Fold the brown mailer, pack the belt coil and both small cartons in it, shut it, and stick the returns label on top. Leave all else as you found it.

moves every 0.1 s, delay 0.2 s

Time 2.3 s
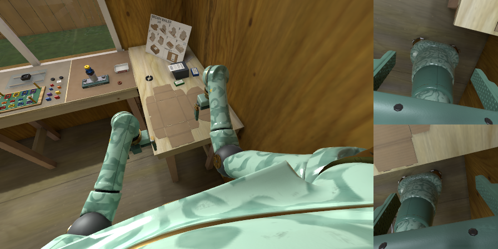C555 R526638359500600500594500533110e531601289 L449654318499600500595501533110e444607247 E481555

hold
E510496
E535487
E569475
E598465
E611460
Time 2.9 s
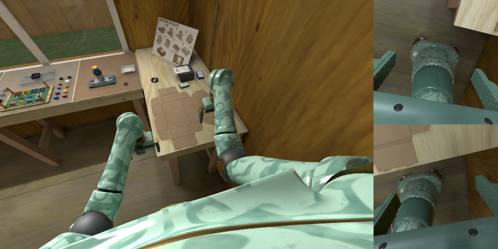C553 R540639355500600501597500522110e537602285 L460655323499600500598501522110e446608253 E487553

E605462
E578472
hold
hold
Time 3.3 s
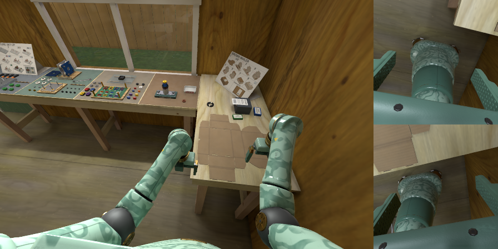C544 R588642325500600501598500480110e556605262 L501658329499600500598501479110e459611271 E512544

hold
hold
hold
hold
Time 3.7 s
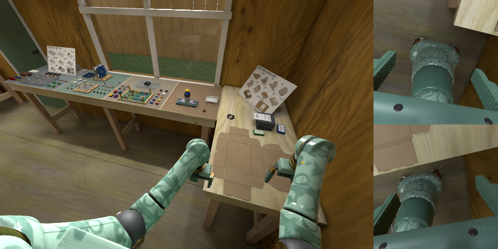C542 R594642318500600501596500473110e558605258 L508658328499600500596501472110e462611274 E516542

hold
Le497500503
Le491499508
Le487499512
L499499500
hold
R500499499
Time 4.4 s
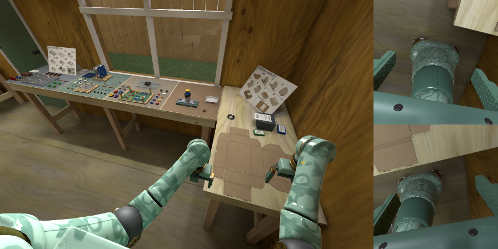C542 R594643318500600501596500473110e558605258 L508658328499600500596501472110e459611277 E516542

hold
hold
hold
B501501498
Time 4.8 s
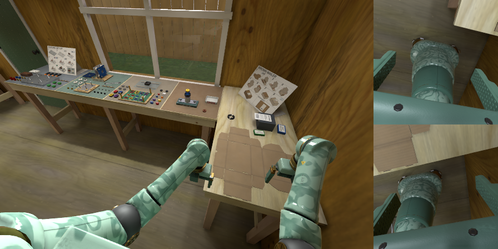C542 R594642318500600501596500473110e558606258 L508658328499600500596501472110e459611277 E516542

B502505494
B504511488
B506517482
B508522476
B510527471
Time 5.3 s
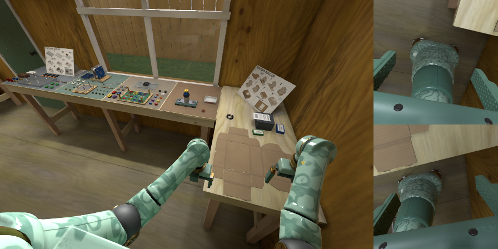C542 R594643318500600501596500473110e557606258 L508658329499600500596501472110e458611278 E516542

B512532465
B514536459
B516541453
B518546449
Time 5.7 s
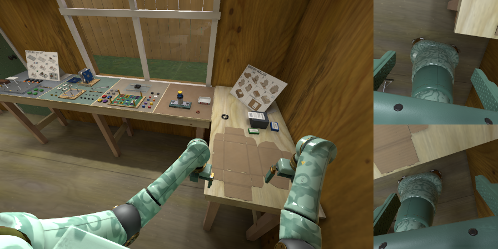C542 R594642318500600501596500473110e557606258 L508658328499600500596501472110e458611279 E516542

B520550445
B522553440
B523557435
B525560432
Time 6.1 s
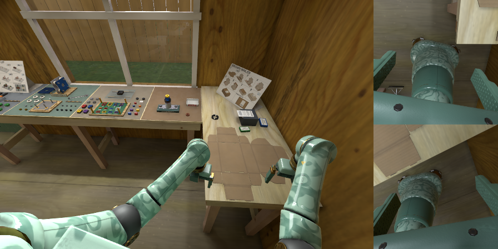C542 R594642318500600501596500473110e556606259 L508658329499600500596501472110e458611280 E516542

B526563429
B527565427
B528567425
B529569423
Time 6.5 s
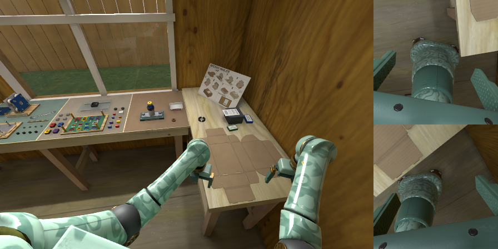C542 R594642318500600501596500473110e556606259 L508658328499600500596501472110e457611280 E516542

B530570421
B531571420
B531570420
B530571419
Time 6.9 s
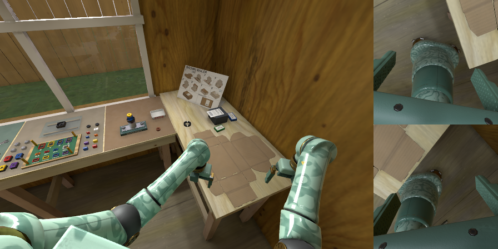C542 R595642318500600501596500473110e559606258 L509658328499600500596501472110e459611277 E516542

B530571419
B529569422
B530569423
B529567424
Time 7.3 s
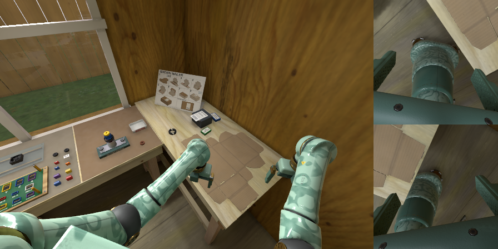C542 R595642318500600501596500473110e556606259 L508658328499600500596501472110e457611281 E516542

B527564427
B526563429
B524559433
B523557436
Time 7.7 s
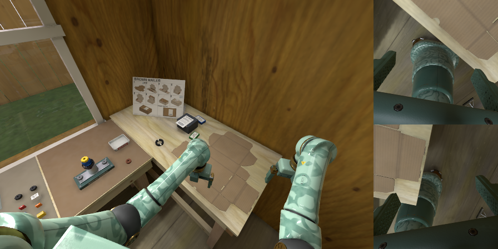C542 R595642318500600501596500473110e556605258 L509658328499600500596501472110e458611280 E516542

B521553441
B520550445
B518545450
B517541454
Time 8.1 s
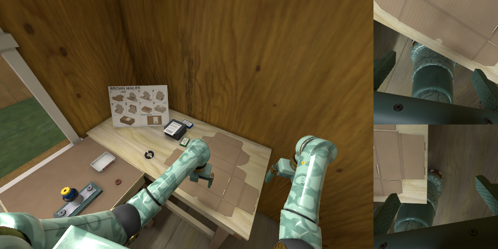C542 R595642318500600501596500473110e557606258 L509658328499600500596501472110e458611279 E516542

B514536459
B512532464
B510526471
B508521477
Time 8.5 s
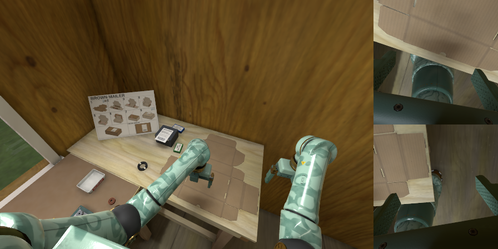C542 R595642318500600501596500473110e558605258 L509658328499600500596501472110e458611278 E516542

B506516483
B504511488
hold
hold
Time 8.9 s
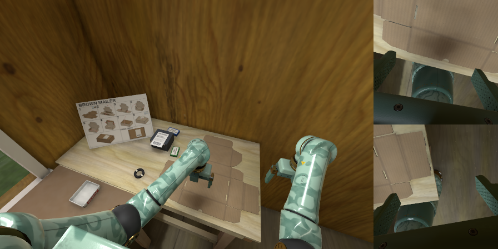C542 R594642318500600501596500473110e558605258 L508658328499600500596501472110e459611277 E516542

hold
hold
hold
hold
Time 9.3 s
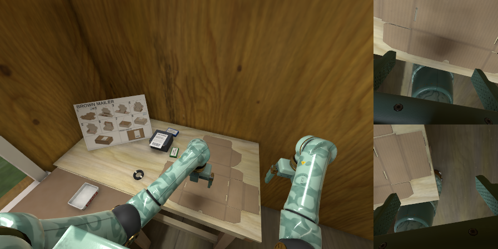C542 R594642318500600501596500473110e558606258 L508658328499600500596501472110e459611277 E516542

hold
R500499500500499499500
R500498502501497498500
R499496505502495497500e501501498
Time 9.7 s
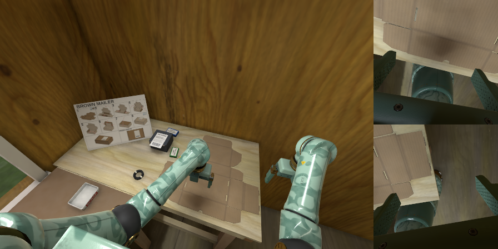C542 R594642318500600501596500473110e558605258 L508658328499600500596501472110e459611277 E516542

R497495508503492495500e502502497
R496493511504489494500e501503496
R495492513506487493500e500503495
R492490516507485492500e500503494
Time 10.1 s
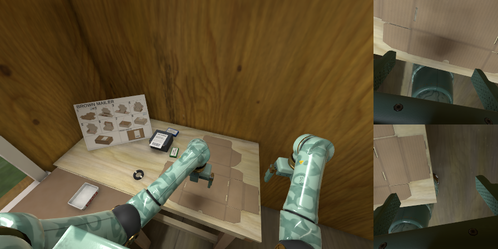C542 R593640321507600505599494484110e558606257 L508658328499600500596501472110e459611277 E516542

R487488519508482490500e501504493
R481488521508479489500e501505492
R475487523510476489500e501505491
R469485525511473488500e501506490
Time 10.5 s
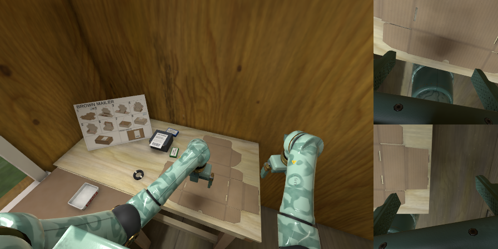C542 R589637328516597516598483504110e559608254 L508658328499600500596501472110e459611277 E516542

R463484525513470487500e502507488
R460482524515467484500e504508484
R466480521517467481500e507509481
R481477518518470477500e510509479
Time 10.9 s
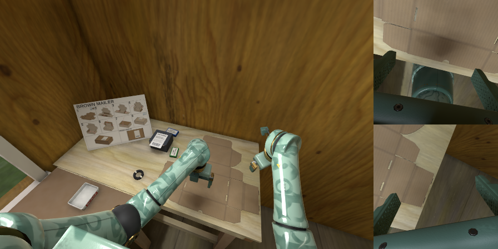C542 R576631338522589540584462538110e560610249 L508658328499600500596501472110e459611277 E516542

R500473515519474473500e514509478
R519467512519478469500e518507477
R534459509519482465500e520506476
R542450504520486460500e522505475
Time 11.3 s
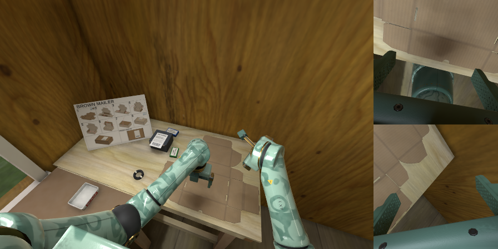C542 R570621345527566570545427552110e565614241 L508658328499600500596501472110e459611277 E516542

R544442498520488455500e524504473
R539435491519490451500e524501473
R530430487518491449500e524499474
R515429484518491446500e525497477
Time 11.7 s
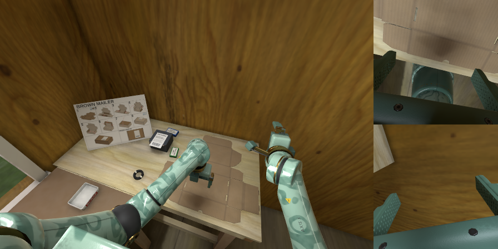C542 R586599346537524590484407532110e575615230 L508658328499600500596501472110e459611277 E516542

R497429484518490443500e525496482
R477434486518489441500e525493490
R458443491518488440500e525490499
R441455496518486439500e525487511
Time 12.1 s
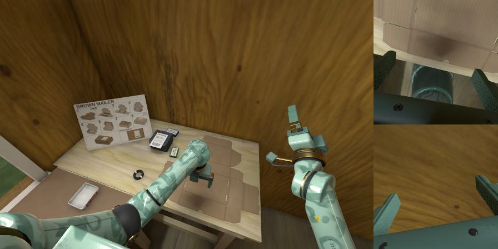C542 R588571341522475594419442503110e586613223 L508658328499600500596501472110e459611277 E516542

R428472502518484438500e525484522
R422491505517482438500e525480531
R424512507516481437500e526475537
R434531507514480437500
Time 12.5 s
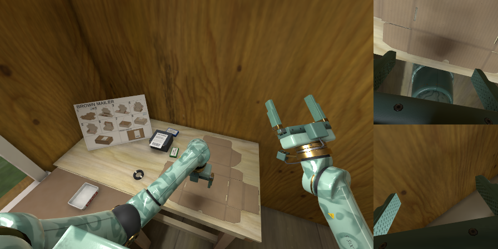C542 R562556340469455584406526479110e597607231 L508658328499600500596501472110e459611277 E516542

R450545506513480437500
R469553503511479438500
R487554499507479443500
R501548494503480448500
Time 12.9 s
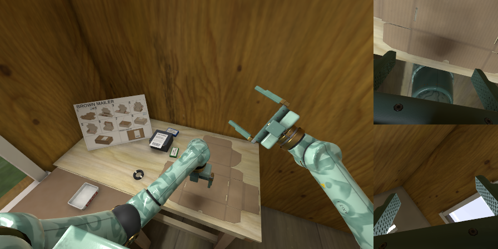C542 R537570342421491561469591473110e607593246 L508658328499600500596501472110e459611277 E516542

R508538488499481455500
R512526483495483462500e514456523
R513517479492486468500e512456520
R515511477491489471500e510458516
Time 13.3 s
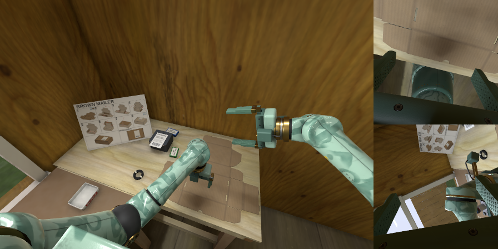C542 R537590337422553534548585478110e614576257 L508658328499600500596501472110e459611277 E516542

R517508476490492474500e508460513
R520505477491495476500e507463509
R523503479492496477500e505466507
R525501481492498479500e504468505
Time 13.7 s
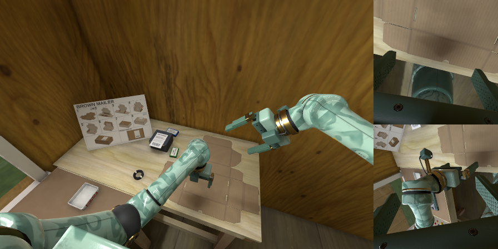C542 R544594329442579518576561477110e618559262 L508658328499600500596501472110e459611277 E516542

R526499483493499481500e503470504
R526498486494500483500e502473503
R524497488495501485500e501476502
R522496489496501486500e501478501
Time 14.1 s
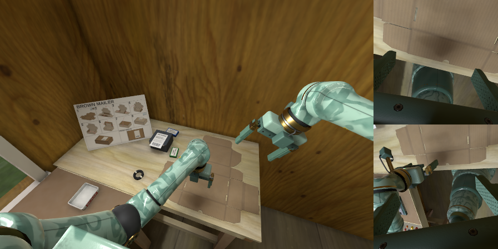C542 R555595321467594508591533475110e620547263 L508658328499600500596501472110e459611277 E516542

R520496491497501488500 Le500499500
R516497493498501490500
R513496495499501493500
R509498496499501495500
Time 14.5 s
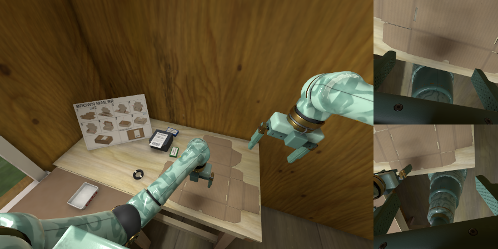C542 R564593317486599503595514472110e620539262 L508658328499600500596501472110e459611277 E516542

R505498498499500497500
R502499499
hold
hold
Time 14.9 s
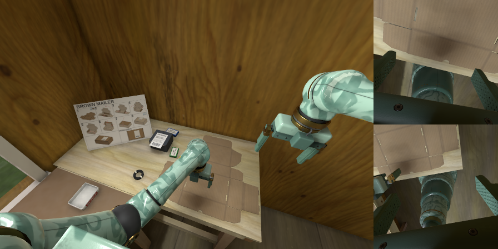C542 R567593316492600502595508471110e620538262 L508658328499600500596501472110e459611277 E516542

hold
hold
hold
R499500499
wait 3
Le494499506
L500499500e483496518
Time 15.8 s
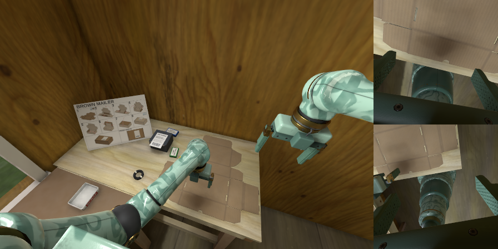C542 R567593316492600502595508471110e621538262 L508658328499600500596501472110e459611277 E516542

L500499500e475491528
R499499500 Le474487532
L500500500e476484533
Le479480533
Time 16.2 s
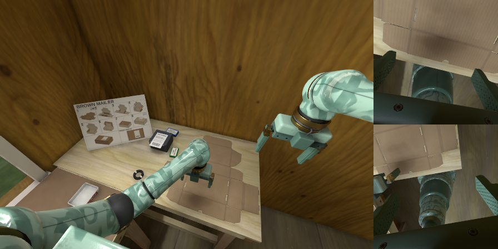C542 R567593316492600502595508471110e621538262 L509658328499600500596501472110e451608286 E516542

Le482477533
L500499499e485474532
Le488472531
Le492471529
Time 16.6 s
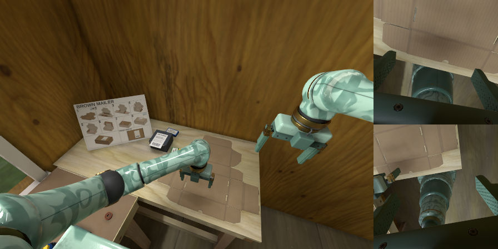C542 R567593316492600502595508471110e620538262 L509658328499600500596501472110e443599300 E516542

Le495469527
Le499468525
Le502467524
L500500499500501500500e505467521
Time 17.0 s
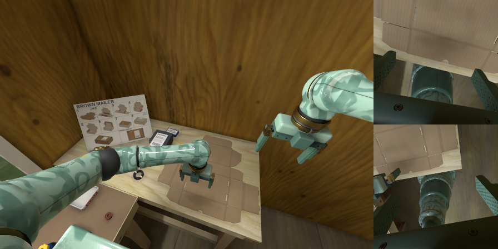C542 R567593316492600502595508471110e621538262 L509658328499600500596501473110e441586311 E516542

Le505475515
L500499500
L499499500499500500500
hold
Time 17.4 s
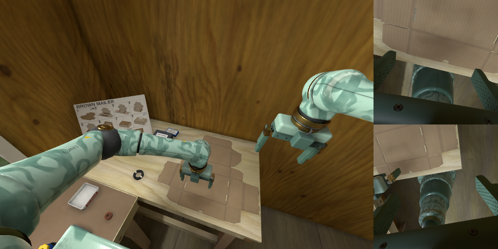C542 R567593316492600502595508471110e620538262 L508658328499600501596501472110e443576317 E516542

hold
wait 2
R500502499 L500499499
R500504499e500501500 Le499500502
R500505499
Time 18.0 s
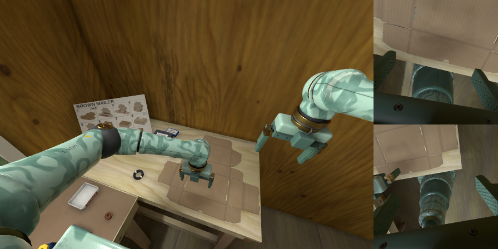C542 R567593316492600502595508471110e620538262 L508658328499600500596501472110e443576317 E516542

R500506500e500504500 Le498503502
R500507500e500506500 Le498504503
R500510500e500509500 Le498506503
R500511500e500510500 Le498505504
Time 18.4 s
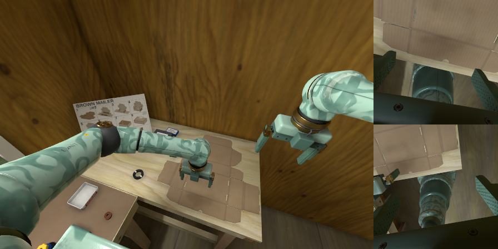C542 R567593315492600502595508471110e621537262 L508656328499600500596501472110e442575318 E516542

R500512499e500511500 Le498505504
R499513499e500512500 Le497507504
R500514500e500513500 Le497507505
R500517500e500515501 Le497507505
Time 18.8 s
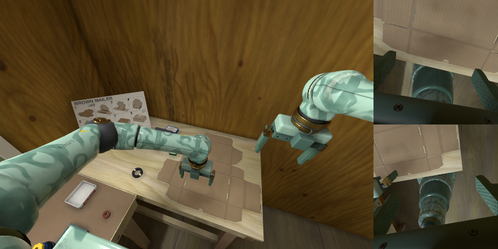C542 R567593315492600502595508471110e621537262 L508651328499600500596501472110e441573320 E516542

R500518500e501517500 Le497507505
R500519499e501518500 Le497508505
R500520499e501519501 L500499499e497509506
R500520500e501519501 Le497508506
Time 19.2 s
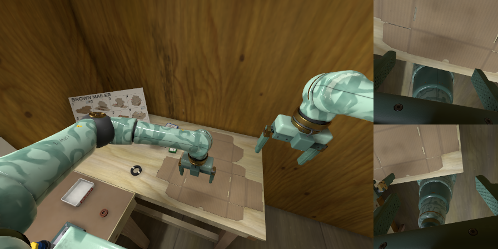C542 R567593315492600502595508471110e621536262 L508643327499600500596501472110e440569321 E516542

R499520500e501519501 Le498508506
R499521500e501520501 Le498508506
R500523499e501521501 L499500500e498508506
R500523499e502522501 Le498508506
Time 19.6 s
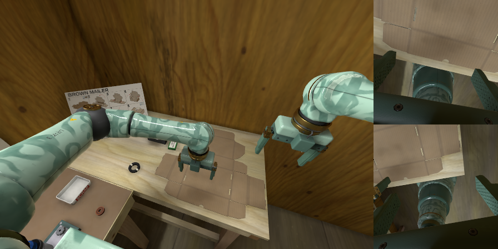C542 R566593314492600502595508471110e621536261 L508634327499600500596501472110e438563323 E516542

R500523500e502522501 Le498508506
R500524500e502522502 Le499508506
R500525500e502523502 Le499509506
R500524500e502523502 Le499509506
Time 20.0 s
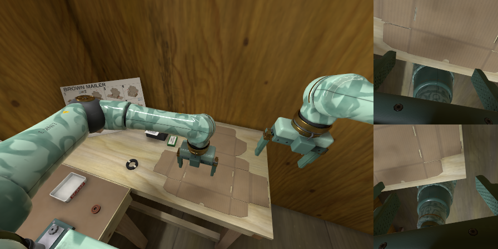C542 R566594312492600502595508471110e621534260 L507624325499600500596501472110e437556324 E516542

R500523500e502523502 Le499508506
R500523499e502523502 Le499508506
R499524499e502523502 Le500508506
R499523500e502522503 Le500508505
